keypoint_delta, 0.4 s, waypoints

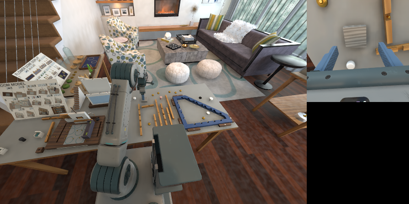R -92 663 666, 0 100 0, 6 0 -100, 82. Base. Head -97 49. Camera 740, 0 75 66, 100 0 0

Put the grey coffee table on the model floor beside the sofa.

R506505505503500502498502502 B500500500 E500500
